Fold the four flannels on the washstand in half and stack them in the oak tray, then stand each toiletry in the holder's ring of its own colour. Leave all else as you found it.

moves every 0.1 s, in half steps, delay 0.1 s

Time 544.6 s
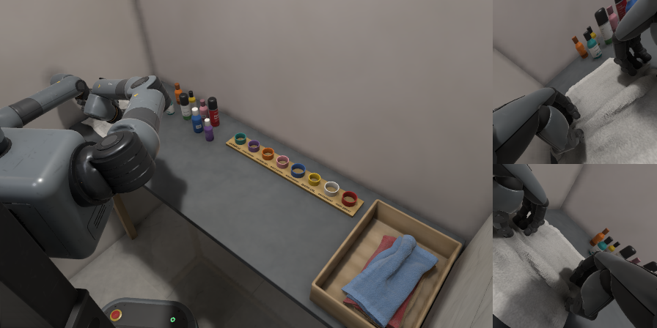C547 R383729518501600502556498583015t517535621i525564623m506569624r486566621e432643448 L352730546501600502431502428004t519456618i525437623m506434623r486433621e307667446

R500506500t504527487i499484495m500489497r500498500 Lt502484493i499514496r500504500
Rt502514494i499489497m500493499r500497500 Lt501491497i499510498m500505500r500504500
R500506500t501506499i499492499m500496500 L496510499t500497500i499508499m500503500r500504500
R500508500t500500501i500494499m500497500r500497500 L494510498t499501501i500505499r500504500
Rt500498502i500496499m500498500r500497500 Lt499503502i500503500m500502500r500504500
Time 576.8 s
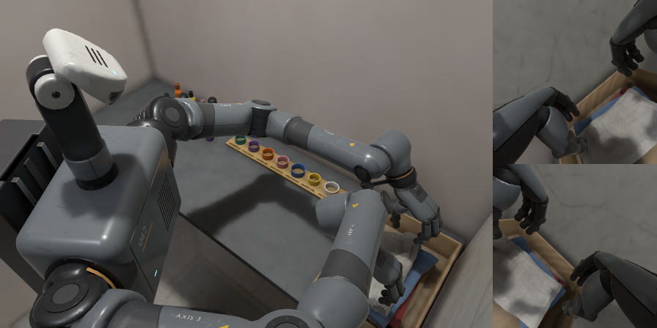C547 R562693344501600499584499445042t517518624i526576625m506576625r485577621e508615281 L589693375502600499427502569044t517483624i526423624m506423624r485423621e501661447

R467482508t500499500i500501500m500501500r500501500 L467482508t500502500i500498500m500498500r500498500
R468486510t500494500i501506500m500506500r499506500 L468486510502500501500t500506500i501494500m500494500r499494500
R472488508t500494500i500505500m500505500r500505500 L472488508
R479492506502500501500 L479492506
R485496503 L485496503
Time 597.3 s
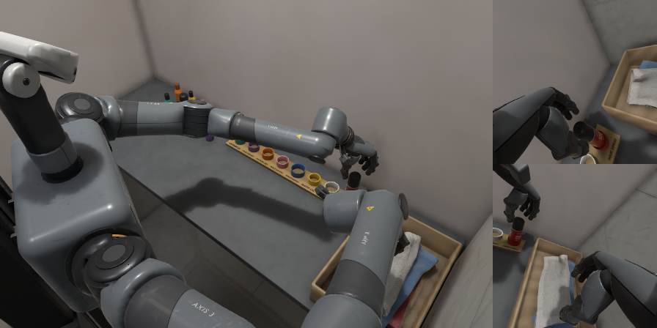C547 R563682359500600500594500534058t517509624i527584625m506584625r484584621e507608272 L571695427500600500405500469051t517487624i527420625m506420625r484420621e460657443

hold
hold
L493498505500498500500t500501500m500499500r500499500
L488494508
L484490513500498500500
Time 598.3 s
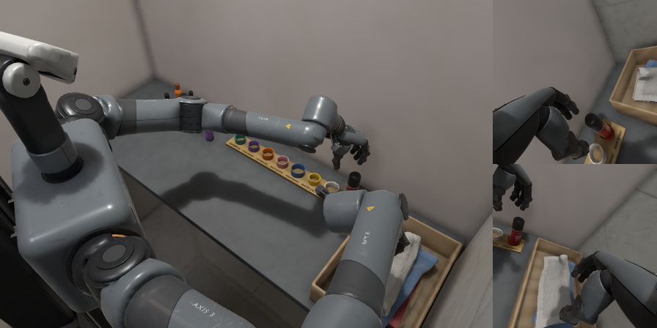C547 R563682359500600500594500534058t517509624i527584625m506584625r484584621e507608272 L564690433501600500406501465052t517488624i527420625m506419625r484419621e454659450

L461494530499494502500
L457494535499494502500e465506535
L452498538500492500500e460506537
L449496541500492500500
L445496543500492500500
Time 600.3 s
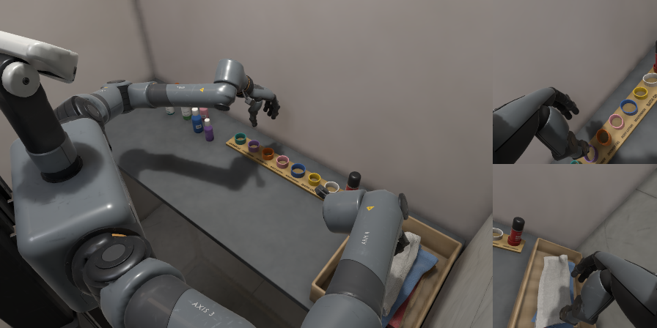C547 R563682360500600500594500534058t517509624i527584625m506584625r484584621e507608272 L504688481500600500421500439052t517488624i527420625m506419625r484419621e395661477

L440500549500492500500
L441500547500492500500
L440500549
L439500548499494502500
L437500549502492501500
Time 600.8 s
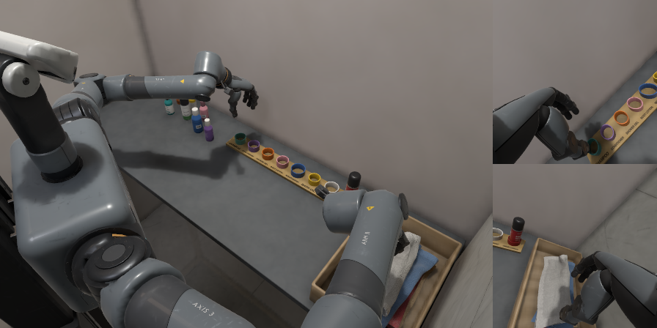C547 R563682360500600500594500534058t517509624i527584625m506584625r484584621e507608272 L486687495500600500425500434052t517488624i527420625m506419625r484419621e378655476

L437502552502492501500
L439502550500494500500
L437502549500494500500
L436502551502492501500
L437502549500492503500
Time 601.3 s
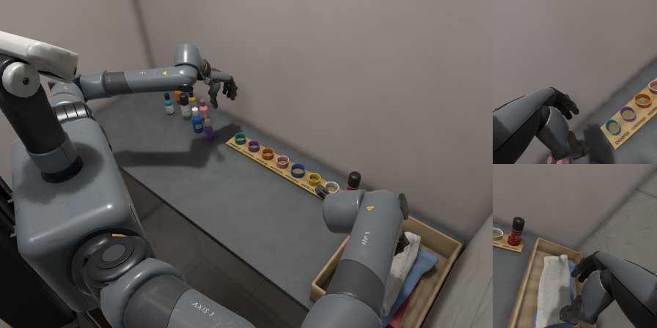C547 R562682359500600500594500534058t517509624i527584625m506584625r484584621e507608272 L469688509500600500430501429052t517488624i527420625m506419625r484419621e364652471

L440502549499494502500
L441502547500494500500
L440502549500492500500e470504480
L441504547502492501500e473500482
L443504546502494501500
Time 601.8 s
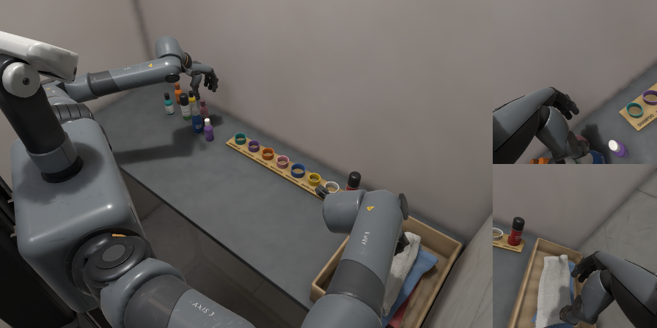C547 R562682359500600500594500534058t517509624i527584625m506584625r484584621e507608272 L453689522500600500434500425052t517488624i527420625m506419625r484419621e355653466

L445504543500494500500
L448504542500494500500
L448506542499494502500
L452506541499494502500
L455510538500494500500
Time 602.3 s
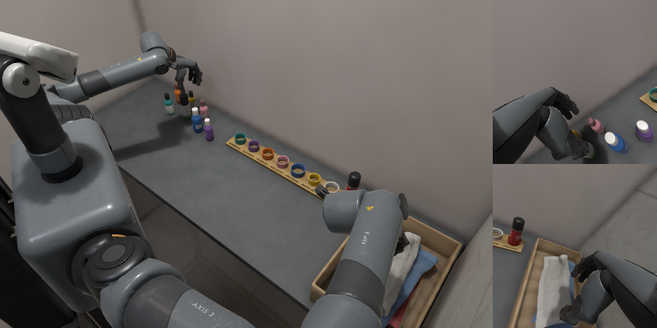C547 R562682360500600500594500534058t517509624i527584625m506584625r484584621e507608272 L440690532500600499438500422052t517488624i527420625m506419625r484419621e351655462

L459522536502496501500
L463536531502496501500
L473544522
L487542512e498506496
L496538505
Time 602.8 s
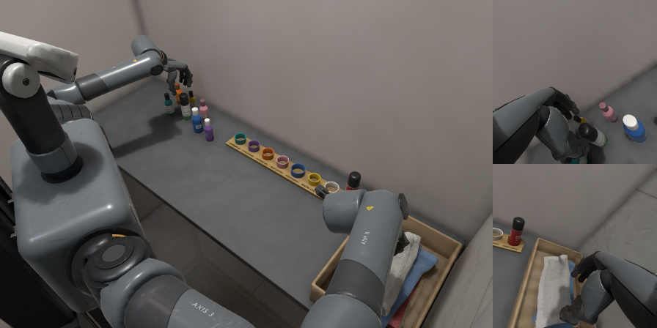C547 R562682360500600500594500534058t517509624i527584625m506584625r484584621e507609272 L432699540500600500440500420052t517488624i527420625m506419625r484419621e350657460

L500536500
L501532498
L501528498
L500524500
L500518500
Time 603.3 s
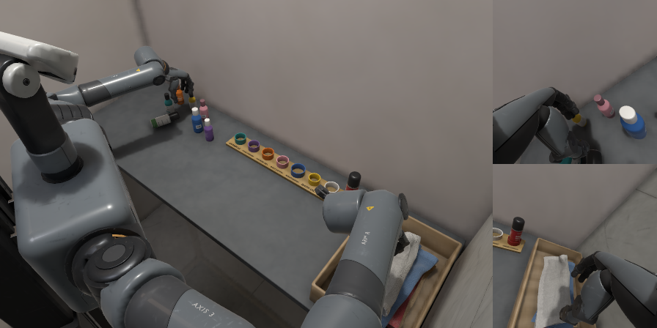C547 R562682360500600500594500534058t517509624i527584625m506584625r484584621e507609272 L432707540500600500440500420052t517488624i527420625m506419625r484419621e350660459

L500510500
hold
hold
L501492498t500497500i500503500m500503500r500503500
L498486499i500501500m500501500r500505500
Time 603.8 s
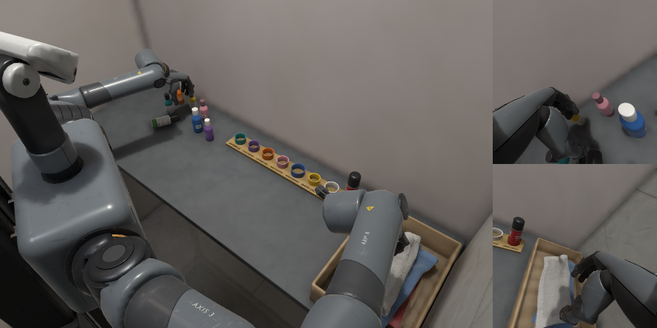C547 R563682360500600500594500534058t517509624i527584625m506584625r484584621e507609272 L432708540500600500440500420051t517487624i527420625m506420625r484419621e350660459

L498478499t500493499i500504499m500502499
L498472499t500497500i500503500m500503500
L497472500t500496500i500503500m500502500
L493476502t500500501i500501500
L486480507m500501500
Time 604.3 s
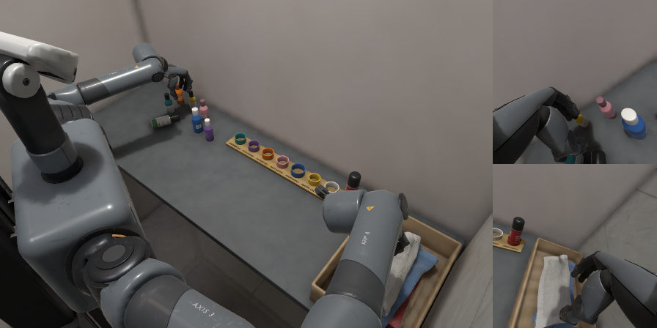C547 R563682359500600500594500534058t517509624i527584625m506584625r484584621e507609272 L431702540500600500440500420042t517482624i526424625m506423625r485424621e350658459

L477484512t500501500
L470486517
L466488518
L466494518
L470498517
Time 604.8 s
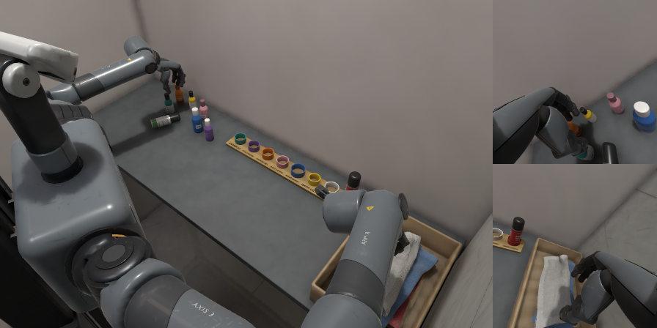C547 R562682360500600500594500534058t517509624i527584625m506584625r484584621e507609272 L423698544500600500440500420042t517483624i526424625m506424625r485424621e348657458

L471504515
L471506515
L473508514
L475510510
L482510509
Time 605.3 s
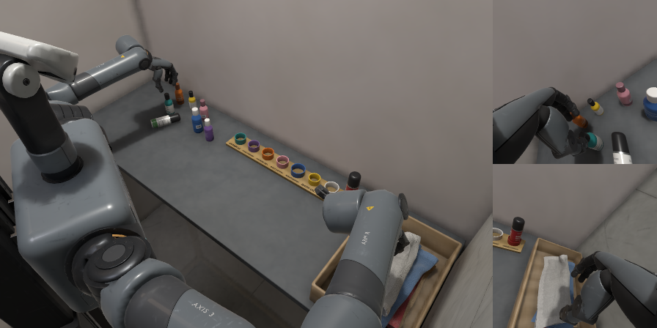C547 R562682360500600500594500534058t517509624i527584625m506584625r484584621e507609272 L416700548500600500440500420042t517483624i526424625m506424625r485424621e347657457

L486508507e497494500
hold
hold
L500500500
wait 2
L500504500
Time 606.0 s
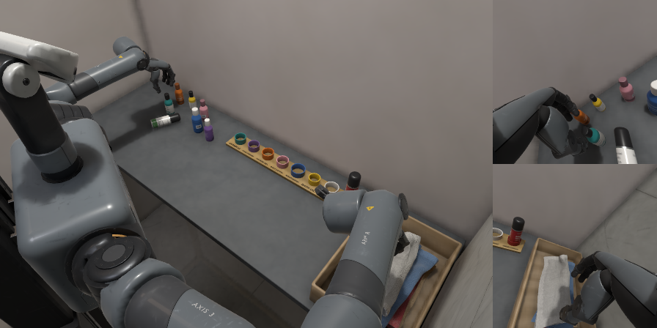C547 R563682359500600500594500534058t517509624i527584625m506584625r484584621e507608272 L415701549500600500440500420042t517483624i526424625m506424625r485424621e346656457

L501508498
L503514500
L502520501
L500522500498500499500
L500520500
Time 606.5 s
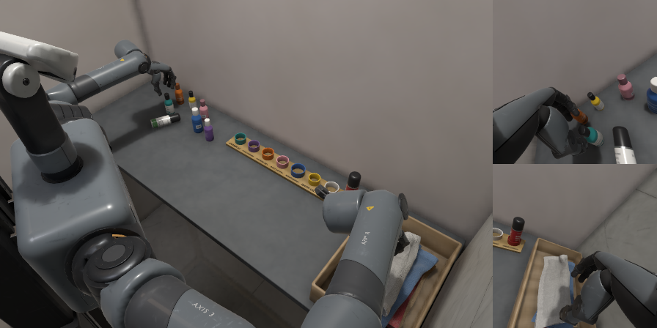C547 R563682360500600500594500534058t517509624i527584625m506584625r484584621e507608272 L415705549500600500440500420042t517483624i526424625m506424625r485424621e347658457

L498520499
L498522499
L500522500
L500520500
L500516500
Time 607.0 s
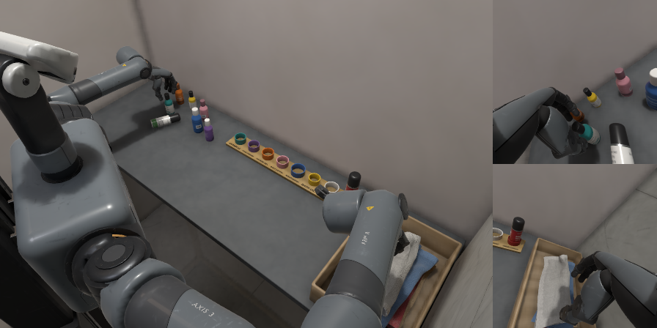C547 R562682360500600500594500534058t517509624i527584625m506584625r484584621e507608272 L415711549500600500440500420042t517483624i526424625m506424625r485424621e348660456

L500510500
hold
hold
Lt500497500i500502500m500503500r500503500
Li500501500m500501500
Lt500492499i500504500m500502500
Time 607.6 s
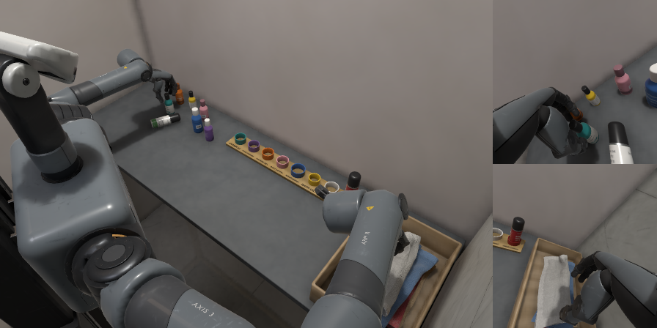C547 R563682360500600500594500534058t517509624i527584625m506584625r484584621e507608272 L415712549500600500440500420038t517480624i526425625m506425625r485426621e348660456

Lt500499500i500501500
Lt500495499i500503500m500502500r500505500
Lt500499500m500502500r500502500
Lt500496500i500504500m500505500r500505500
Li500504500m500505500r500505500
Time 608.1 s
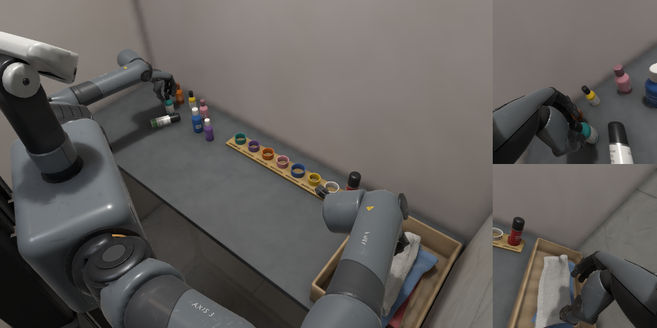C547 R562682359500600500594500534058t517509624i527584625m506584625r484584621e507608272 L415712549500600500440500420031t517476623i526429624m506428625r485430621e348660456

Lt500497500i500504500m500505500
Lt500497500i500504500m500505500r500505500
Lt500497500i500504500m500505500r500505500
Lt500497500i500504500m500505500r500505500
Lt500497500i500504500m500505500r500505500
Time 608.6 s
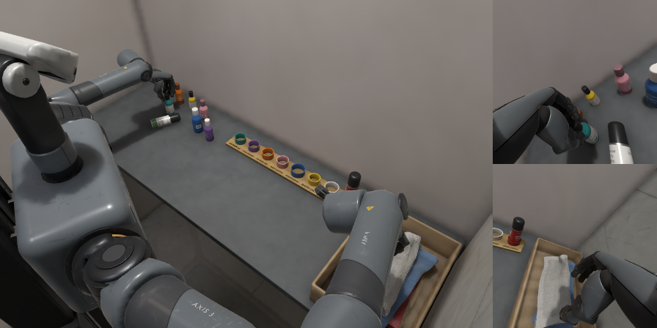C547 R562682360500600500594500534058t517509624i527584625m506584625r484584621e507608272 L415712549500600500440500420019t517471623i525435625m506436625r486438621e348660456

Lt500496500i500504500m500505500r500505500
Lt500496500i500505500m500505500r500505500
Lt500501500i500505500m500501500r500505500
Li500505500m500500499r500505500
Lt500495499i500501499m500502499r500502500
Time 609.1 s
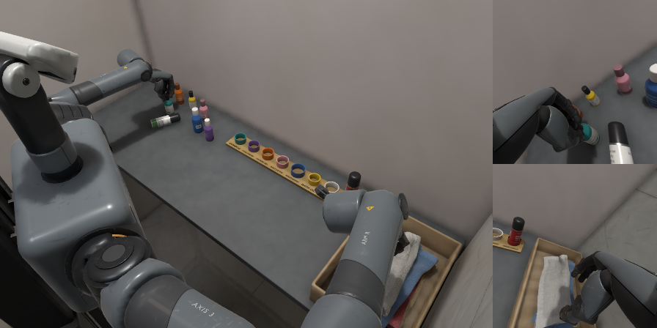C547 R563682359500600500594500534058t517509624i527584625m506584625r484584621e507608272 L415712549500600500440500420014t517471624i525441625m506440625r487445621e348660456

Lt501488498i500502499m500504499
Lt501489498i500501499m500503499
Li500503499m500504499
Lt501491497i500505498
Lm500505498
hold
Li500504499
hold
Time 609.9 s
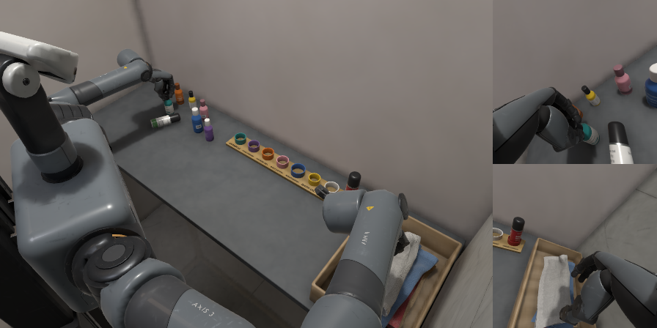C547 R562682360500600500594500534058t517509624i527584625m506584625r484584621e507608272 L415712549500600500440500420011t517468623i525440624m506440625r487446621e348660456

L500494500
L500488500
L500482500
L501478498
L500472500502500501500
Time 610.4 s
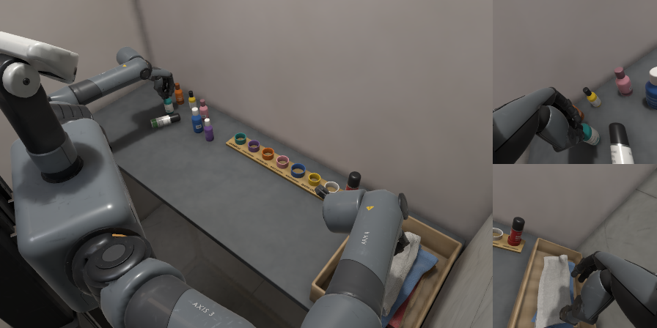C547 R562682360500600500594500534058t517509624i527584625m506584625r484584621e507608272 L415709549501600500440500420011t517468623i525440625m506440625r487446621e347659456

L500468500t500490497i500505498
L501464498t500489497i500506498m500505498
L501462498t501488497m500506498
L504456498
L510450495
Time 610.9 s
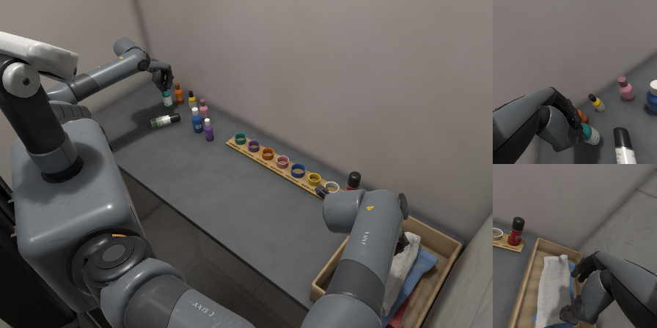C547 R562682360500600500594500534058t517509624i527584625m506584625r484584621e507608272 L415699548500600500440500420011t517468623i525440624m506440625r487446621e346656457

L518444489500502500500m500506497
L523444485
L528450482e501476511
L532456480e501480508
L534468479499502502500
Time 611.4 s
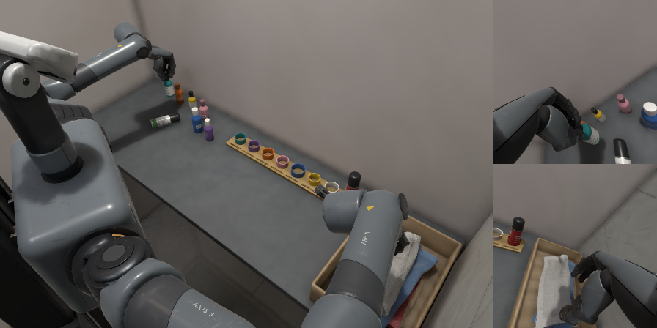C547 R562682360500600500594500534058t517509624i527584625m506584625r484584621e507608272 L422686544500600500439500420011t517468623i525440624m506440625r487446621e346652459

L535480480
L537490479500502500500
L538494474
L539496473
L542496473
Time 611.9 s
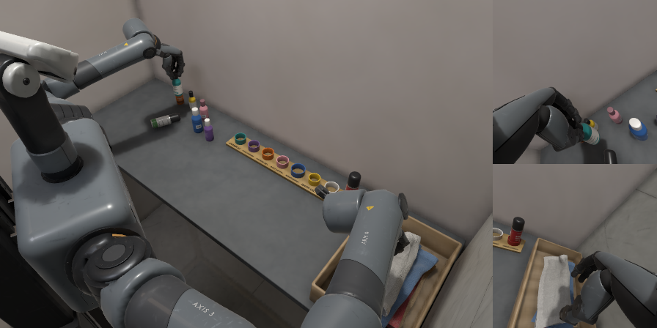C547 R562682360500600500594500534058t517509624i527584625m506584625r484584621e507608272 L432683538499600500438500421011t517468623i525440624m506440625r487446621e348650461

L546496471500502500500
L549496471
L550498469498502499500
L550498466e512488513
L550496466501502498500e514484514
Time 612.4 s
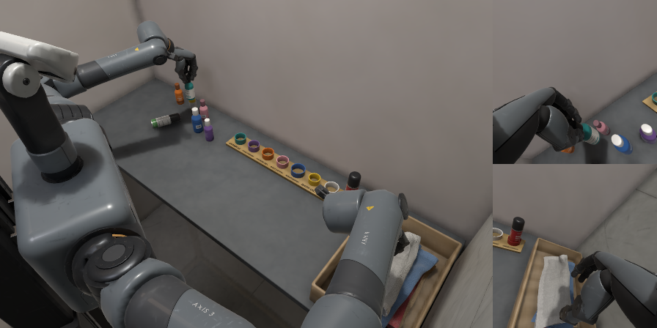C547 R563682360500600500594500534058t517509624i527584625m506584625r484584621e507608272 L445682529499600500437499422011t517468623i525440624m506440625r487446621e352648465

L550498466
L550498466
L548498468500502500500
L547500469
L546500468498502499500
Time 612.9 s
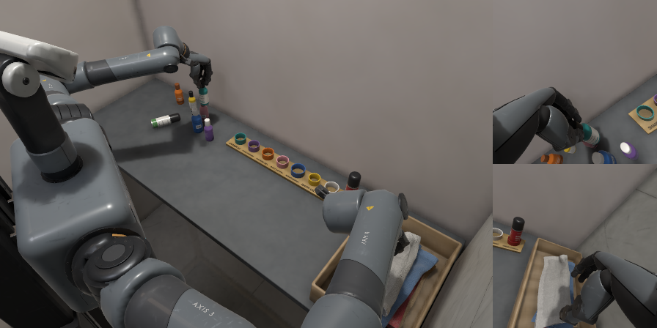C547 R563682360500600500594500534058t517509624i527584625m506584625r484584621e507608272 L459682520499600500436500423011t517468623i525440624m506440625r487446621e357644470

L547502466
L550504466500502500500
L550508466e528476519
L551512465501502498500
L551514465
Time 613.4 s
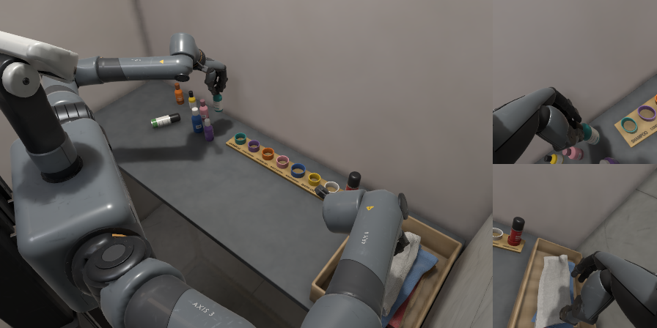C547 R563682360500600500594500534058t517509624i527584625m506584625r484584621e507608272 L471684511499600501435500424011t517468623i525440624m506440625r487446621e366640475

L550516466498502499500
L544518469498504499500
L540522471
L532522475
L525522480500502500500
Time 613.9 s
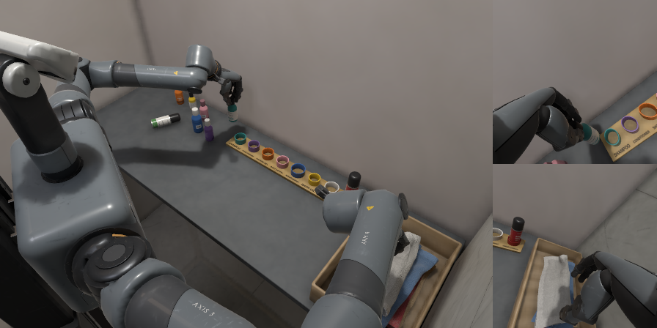C547 R563682360500600500594500534058t517509624i527584625m506584625r484584621e507608272 L483689503500600500434500425011t517468623i525440624m506440625r487446621e375645478

L519524484
L512526489
L508528491
L505530494
L504528495
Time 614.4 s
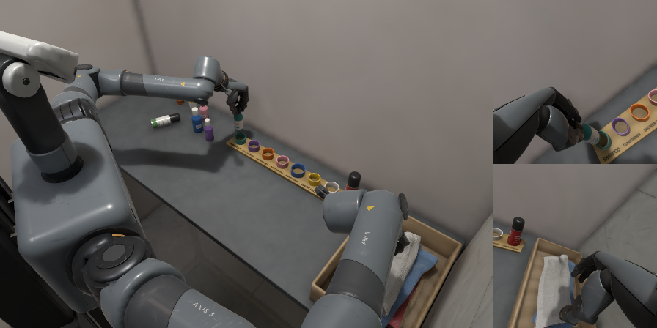C547 R563682360500600500594500534058t517509624i527584625m506584625r484584621e507608272 L486697500499600500433500426011t517468623i525440624m506440625r487446621e378650478

L503524497
L503520497
L501516498
hold
hold
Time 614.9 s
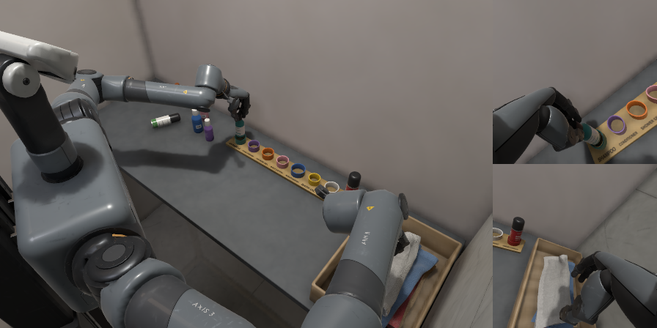C547 R563682360500600500594500534058t517509624i527584625m506584625r484584621e507608272 L487702500500600500433500426011t517468623i525440624m506440625r487446621e379653477

Lm500507497
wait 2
L500500500
hold
L498502499
L498504499
L498506499
L500508500
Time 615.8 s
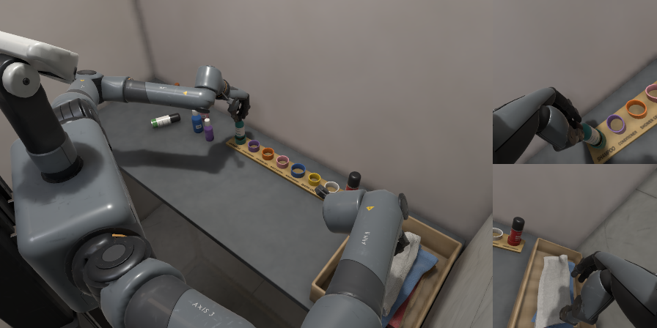C547 R563682360500600500594500534058t517509624i527584625m506584625r484584621e507608272 L487703500500600500433500426011t517468623i525440624m506440625r487446621e379654477

L500510500
L500510500
L500510500
L500510500
L500508500
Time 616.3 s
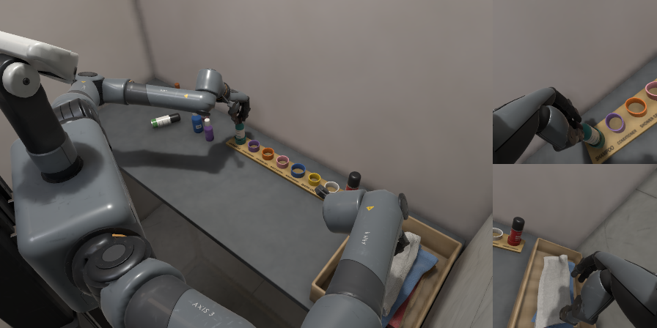C547 R563682360500600500594500534058t517509624i527584625m506584625r484584621e507608272 L487705500500600500433500426011t517468623i525440624m506440625r487446621e379655476

L498508499
L498510499
L500510500
L500510500
L500510500
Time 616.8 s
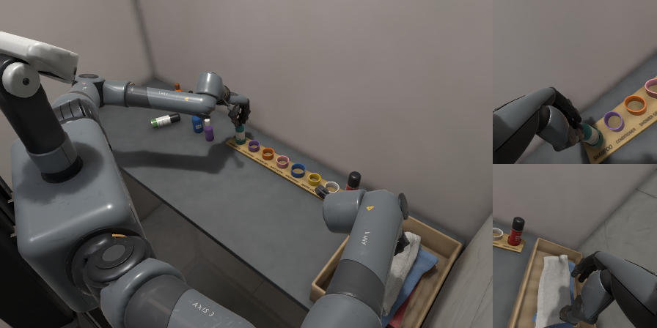C547 R563682360500600500594500534058t517509624i527584625m506584625r484584621e507608272 L487708500500600500433500426011t517468623i525440624m506440625r487446621e379656476

L500508500
hold
L500500500
L498502499
hold
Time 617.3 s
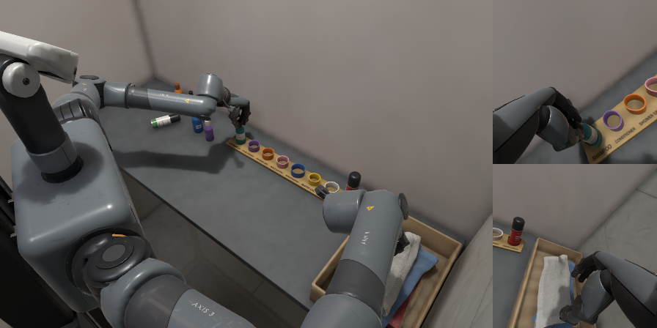C547 R563682359500600500594500534058t517509624i527584625m506584625r484584621e507608272 L487710500500600500433500426011t517468623i525440624m506440625r487446621e379657476

L500502500
L500502500
L500504500
hold
L500500500
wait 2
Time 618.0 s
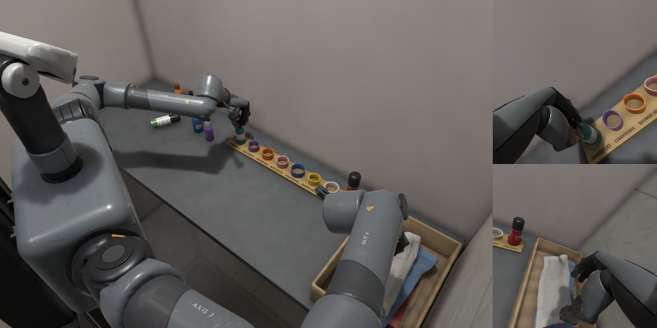C547 R562682359500600500594500534058t517509624i527584625m506584625r484584621e507608272 L487710500500600500433500426011t517468624i525441624m506440624r487446621e379657476

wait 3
Lt501491497i500503499m500506497
Lt500497499i500501500m500502499
Lt500501500i500499500m500499500
Lt500501500i500499500m500498500r500498500
Lt500502500i500498500m500498500r500497500
Lt500502500i500497500m500497500r500496500
Lt500505500i501494500m500494500r499493500
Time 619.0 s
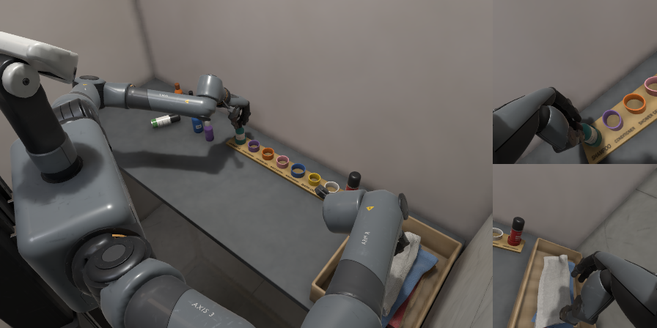C547 R563682360500600500594500534058t517509624i527584625m506584625r484584621e507608272 L487710500500600500433500426017t517471624i525437624m506437625r486442621e379657476

Lt500510500i501489500m500489500r499485500
Li501490500m500490500r499488500
Lr499489500
hold
hold
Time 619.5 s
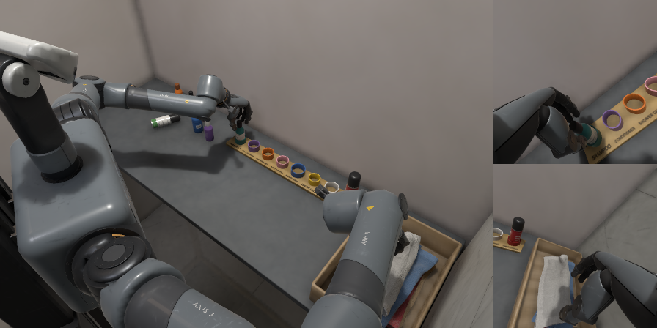C547 R563682359500600500594500534058t517509624i527584625m506584625r484584621e507608272 L487710500500600500433500426037t517480624i526427624m506426625r485427621e379657476

L500498500
L500492500
L500484500
L500476500
L500470500
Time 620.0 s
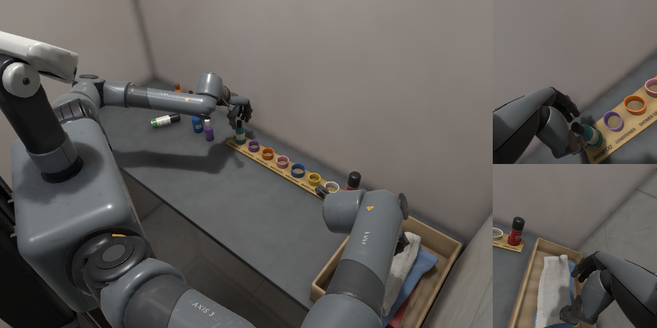C547 R563682360500600500594500534058t517509624i527584625m506584625r484584621e507608272 L487707500500600500433500426038t517481624i526427624m506426625r485426621e379656476

L500468500
L499468502
L500480500
L500494500
hold
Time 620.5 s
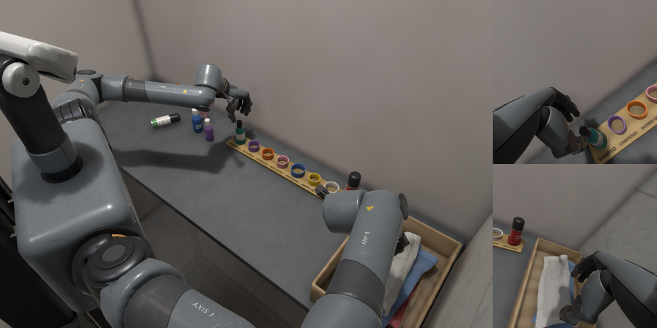C547 R563682360500600500594500534058t517509624i527584625m506584625r484584621e507608272 L487701500500600500433500426038t517481624i526427624m506426625r485426621e379653477

hold
L496496502500498500500t500502500i500497500m500498500r500497500
L490490505500494500500t500508500i501492500m500492500r499492500
L485484508500492500500t500509500i501491500m500491500r499491500
L481482510500490500500
L478480513500488500500
L474478515500486500500
